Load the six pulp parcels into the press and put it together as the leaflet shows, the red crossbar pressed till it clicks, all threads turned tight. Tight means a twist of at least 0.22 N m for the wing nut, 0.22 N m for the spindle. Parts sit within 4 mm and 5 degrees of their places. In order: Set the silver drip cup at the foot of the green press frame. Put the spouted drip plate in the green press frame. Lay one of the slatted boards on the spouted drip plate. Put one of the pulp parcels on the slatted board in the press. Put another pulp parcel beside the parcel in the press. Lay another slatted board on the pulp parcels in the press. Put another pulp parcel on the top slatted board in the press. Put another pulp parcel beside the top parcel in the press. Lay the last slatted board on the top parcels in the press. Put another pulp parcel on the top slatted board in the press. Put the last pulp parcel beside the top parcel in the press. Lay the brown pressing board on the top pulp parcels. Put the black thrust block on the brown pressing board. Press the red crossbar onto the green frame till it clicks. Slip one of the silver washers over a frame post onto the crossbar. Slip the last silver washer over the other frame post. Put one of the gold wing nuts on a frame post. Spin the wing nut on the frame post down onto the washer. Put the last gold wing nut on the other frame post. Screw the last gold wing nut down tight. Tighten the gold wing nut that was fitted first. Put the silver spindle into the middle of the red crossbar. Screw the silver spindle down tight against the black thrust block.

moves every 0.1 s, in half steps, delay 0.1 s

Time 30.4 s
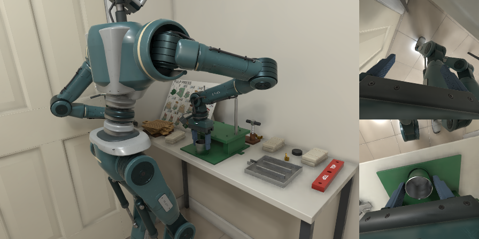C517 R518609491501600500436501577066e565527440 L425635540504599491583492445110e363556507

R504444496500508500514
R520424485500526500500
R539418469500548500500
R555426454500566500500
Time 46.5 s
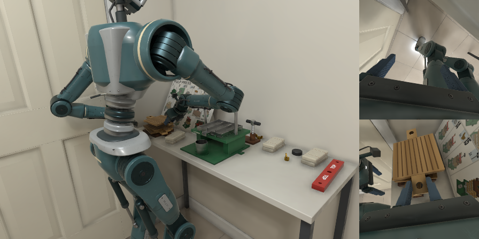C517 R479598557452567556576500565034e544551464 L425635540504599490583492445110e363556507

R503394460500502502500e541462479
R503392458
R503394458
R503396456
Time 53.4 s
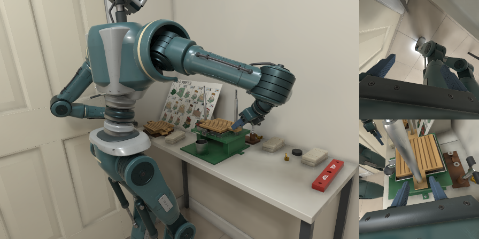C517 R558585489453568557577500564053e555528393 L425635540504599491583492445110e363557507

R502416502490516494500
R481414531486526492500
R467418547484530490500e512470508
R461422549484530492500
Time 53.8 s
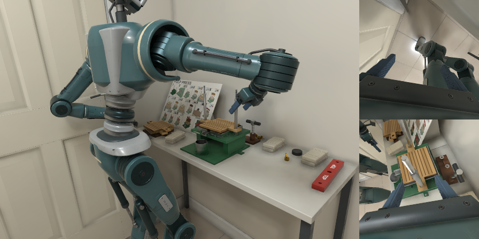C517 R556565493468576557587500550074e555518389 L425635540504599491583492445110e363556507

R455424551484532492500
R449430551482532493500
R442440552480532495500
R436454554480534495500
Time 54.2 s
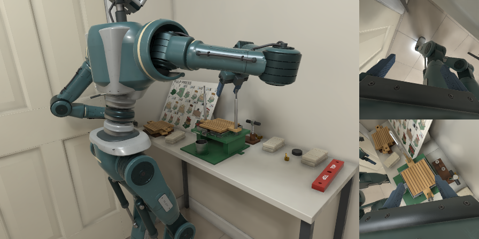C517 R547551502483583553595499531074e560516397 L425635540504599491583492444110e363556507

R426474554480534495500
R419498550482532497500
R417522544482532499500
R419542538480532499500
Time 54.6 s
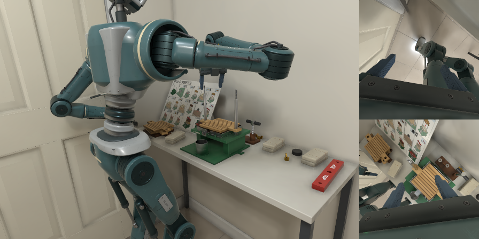C517 R531547513497590543600500508074e568517423 L425635540504599491583492444110e363556507

R421558532480534501500e486518626
R425566528482532501500
R429572524482532503500
R431576522482530505500
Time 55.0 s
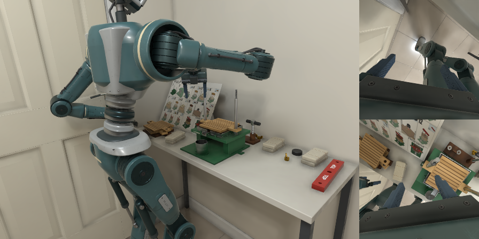C517 R512562521506596527598500481074e563523456 L425635540504599491583492445110e363556507

R433578520482530505500
R435578518484530506500
R436582516484528506500
R438582516486528508500
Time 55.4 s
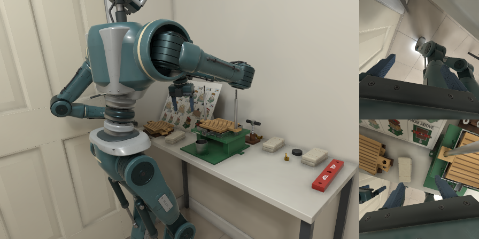C517 R500577524506599514592500462074e555531468 L425635540504599491583492445110e363556507

R438580516486528508500
R442572516488526508500
R450560515490522508500
R464544509492516506500
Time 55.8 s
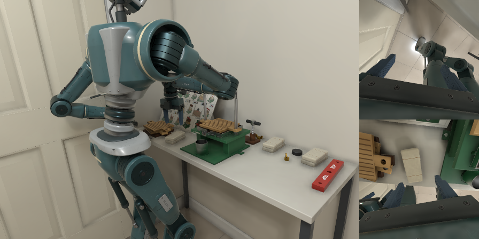C517 R486595528502600502582500443074e540544477 L425635540504599491583492445110e363556507

R482524505496508504500
R494506502
hold
hold
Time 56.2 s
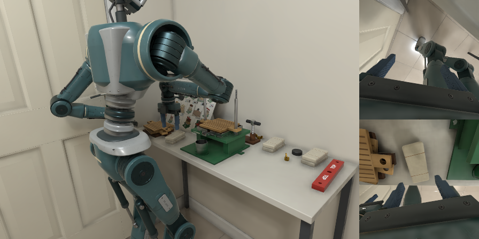C517 R483599529500600500580500440074e538546478 L425635540504599491583492445110e363556507

R504518502500500500497
R506538504
R506548504
R504544502
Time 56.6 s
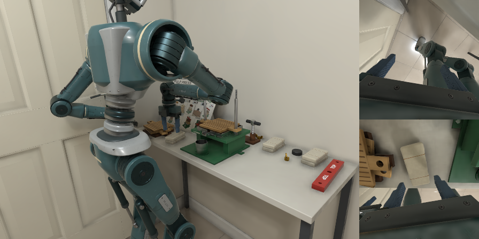C517 R484605530500600499580500440071e537548477 L425635540504599491583492445110e363556507

R500540502
R500532500
R500518500
hold
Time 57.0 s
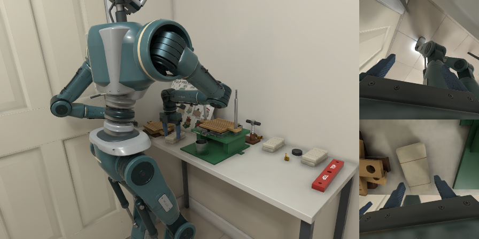C517 R484612530500600499580500440071e536550476 L425635540504599491583492445110e363556507

hold
R500500500500500500497
hold
R500500500500500500497
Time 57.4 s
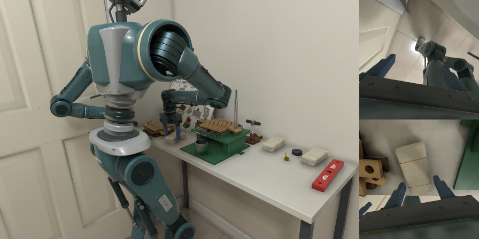C517 R484612530500600500580500440068e536550476 L425635540504599491583492445110e363556507

hold
R500500500500500500497
hold
R500500500500500500497
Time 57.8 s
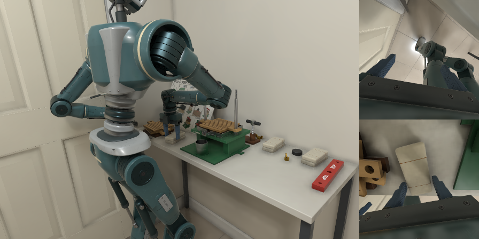C517 R484612530500600500580500440062e536550476 L425635540504599491583492445110e363556507

hold
R500500500500500500497
hold
R500500500500500500497
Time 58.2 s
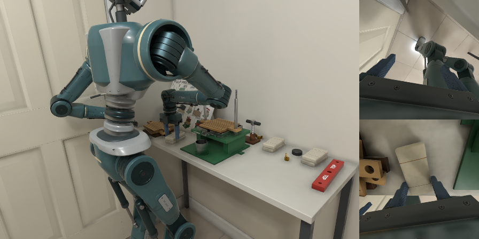C517 R484612530500600500580500440056e536550476 L425635540504599491583492445110e363556507

hold
R500500500500500500497
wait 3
R504474496500498500500
R510448488500492500500
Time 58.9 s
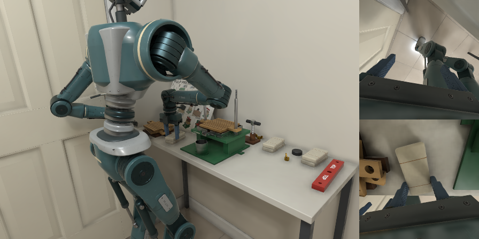C517 R484612530500600499580500440054e536550476 L425635540504599490583492445110e363556507

R527438467500476500500
R542440443500462500500
R554446432500454500500
R560448428500448500500
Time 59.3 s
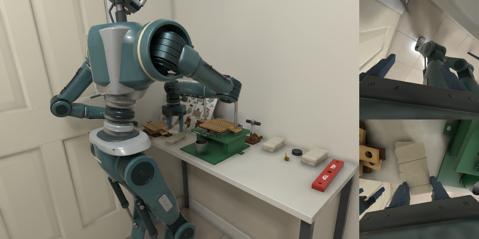C517 R491598521500600500590500457054e544544472 L425635540504599490583492445110e363556507

R564450430498446500500
R568452434498444500500
R576454440498442502500
R584452448498442502500
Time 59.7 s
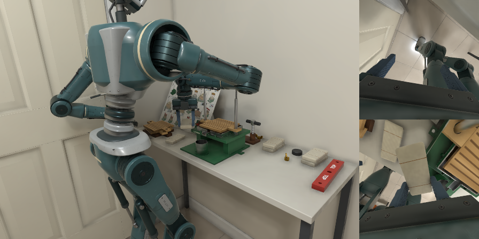C517 R507587505500600500600500502054e562531453 L425635540504599490583492445110e363556507

R589454461500442500500
R593460471500442500500
R594466485498444500500
R594470497498448500500
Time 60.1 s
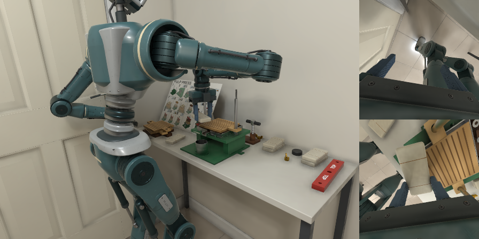C517 R527578498500600500590500543054e568519435 L425635540504599491583492445110e363556507

R578476504500458500500
R556484506500470500500
R532492505500482498500
hold
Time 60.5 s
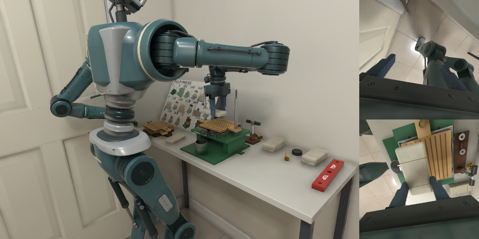C517 R539574499500600500578500563054e569515430 L425635540504599491583492445110e363556507

hold
hold
hold
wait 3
R498526502
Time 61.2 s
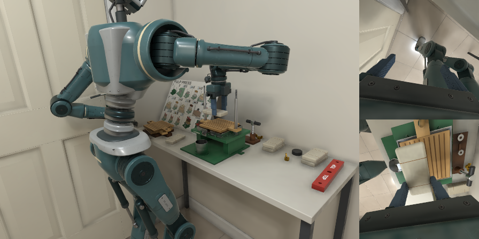C517 R540574499500600500577500564054e569515430 L425635540504599491583492445110e363556507

R496548504498502500500
R496552504
R498542502
R498536500
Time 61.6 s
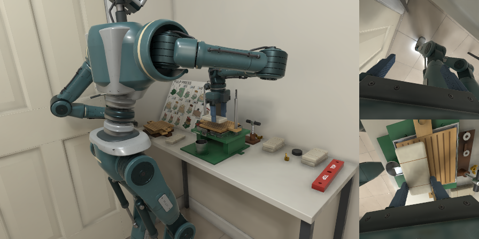C517 R539584500500600499578500563054e568520432 L425635540504599490583492445110e363556507

R498532500500500500504
R500520500
hold
hold
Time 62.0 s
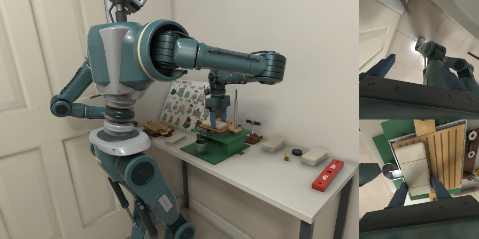C517 R539588500500600499578500563058e567522432 L425635540504599491583492445110e363556507

hold
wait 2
R498476500
R492452494500506500517e506474494
R469452477500524500500e504478490
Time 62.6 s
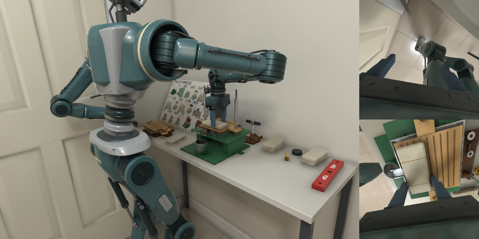C517 R539585499500600499578500563058e567521432 L425635540504599490583492445110e363556507

R443468458500546500500e500494484
R421488458500560500500e498512498
R413508472500566500500
R410524499500566500500
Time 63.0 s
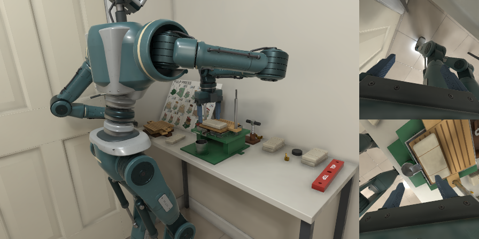C517 R523580491500600499597500526075e567521432 L425635540504599491583492444110e363557507

R413532526500564500500
R421538548500554500500
R430540562500546500500
R438540570500540500500
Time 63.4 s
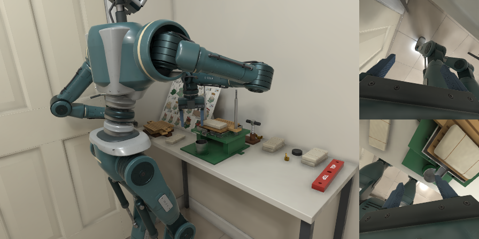C517 R508587498500600499599500489075e564530445 L425635540504599491583492445110e363557507

R442540574502538498500
R442538574502536498500
R442538572502536500500
R444538572502536500500
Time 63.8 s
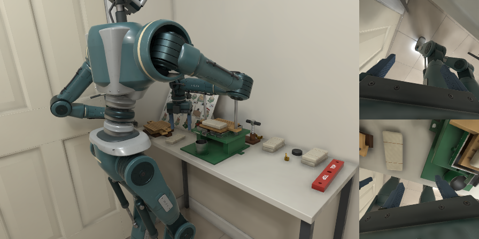C517 R495595514500600499592499462075e553540463 L425635540504599491583492444110e363557507

R448536569502534500500
R458528555502526500500
R469520539502518500500
R483512522502510500500
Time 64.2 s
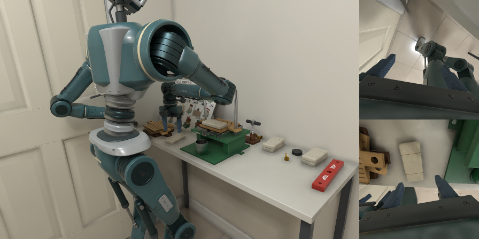C517 R485602527500600499581500442075e540547475 L425635540504599491583492444110e363557507

hold
hold
hold
hold
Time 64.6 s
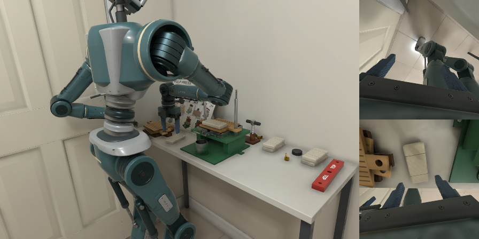C517 R483603529500600500580500440075e537548477 L425635540504599491583492445110e363557507

hold
hold
R502498500
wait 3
R500520502500504500497
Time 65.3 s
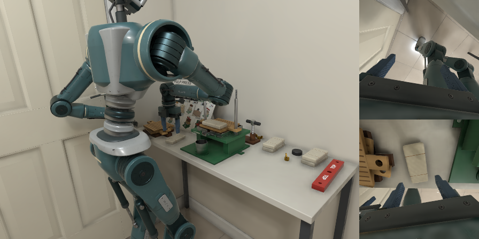C517 R484603529500600500580500440075e537548477 L425635540504599491583492445110e363557507

R502540504500508500500
R502546504500508500497
R502542504500506500500
R500540502
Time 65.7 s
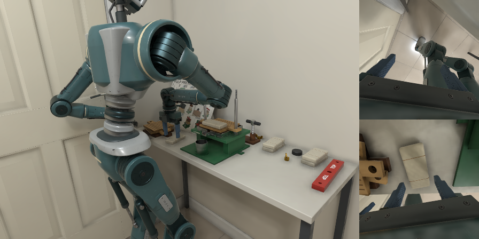C517 R484611530500600500577500436070e536550476 L425635540504599491583492445110e363557507

R500534502
R500518500
R500506500
hold
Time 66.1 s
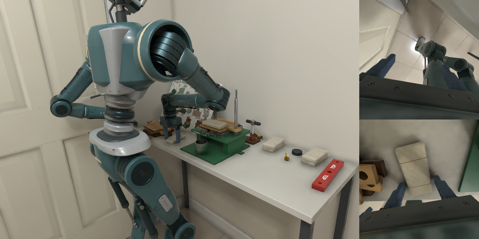C517 R484617530500600500576500435070e534553475 L425635540504599491583492445110e363557507

R500500500500500500497
hold
hold
R500500500500500500497
hold
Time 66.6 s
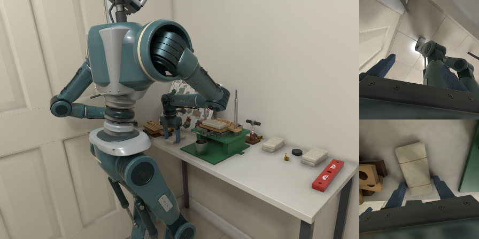C517 R484617530500600500576500435064e534553475 L425635540504599491583492445110e363557507

R500500500500500500497
hold
R500500500500500500497
hold
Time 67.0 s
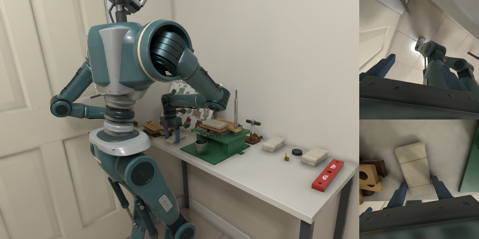C517 R484617530500600500576500435058e534553475 L425635540504599491583492445110e363557507

R500500500500500500497
hold
R500500500500500500497
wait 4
R502476498
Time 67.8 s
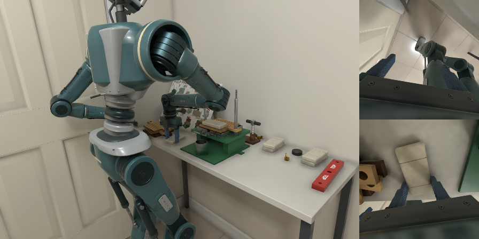C517 R484617530500600500576500435054e534553475 L425635540504599491583492445110e363557507

R508450490500496500500
R523436473500488500500
R537434455500480500500
R548436441500474500500
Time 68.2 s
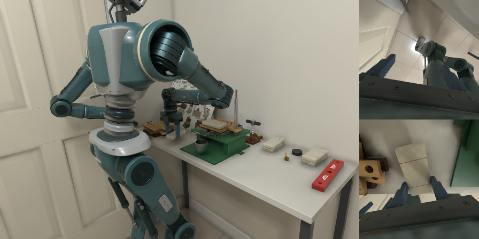C517 R486608527500600500579500439054e539549474 L425635540504599490583492445110e363557507

R552438435498472500500
R554440436498472500500
R554440436498472500500
R556442438498470500500
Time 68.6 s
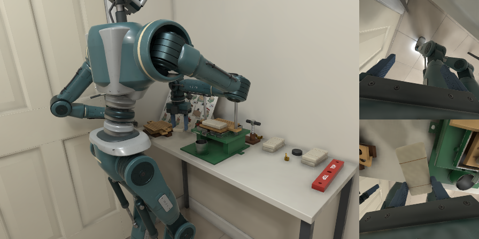C517 R497594514500600500590500456054e552541464 L425635540504599490583492445110e363557507

R560442440498466500500e552444431
R569446450500460502500e546440423
R581452464500454502500
R591462483498448500500
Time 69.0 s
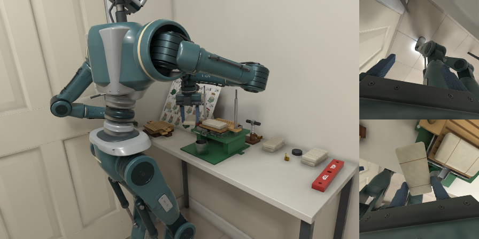C517 R510582502500600500598500480054e563530449 L425635540504599490583492445110e363556507

R594470501498444500500
R598480519500440500500
R597490531500440500500
R593496537500442500500
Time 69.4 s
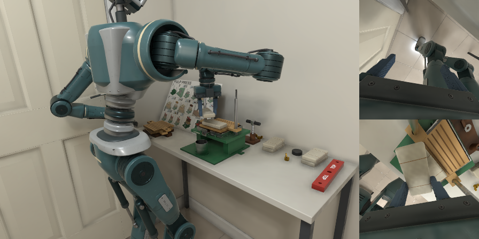C517 R530575501499600500598501521054e568520436 L425635540504599491583492444110e363556507

R587498536500446500500
R571498532500454498500
R551498523500466498500
R528498513500482500500
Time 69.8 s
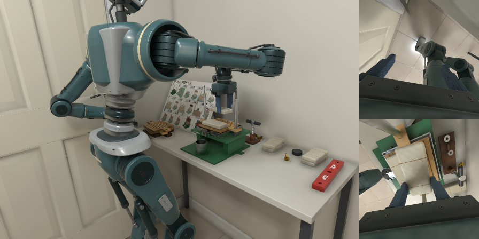C517 R549574509500600499581501559054e568517437 L425635540504599491583492445110e363556507

R510500504502494500500
R500500500
hold
hold
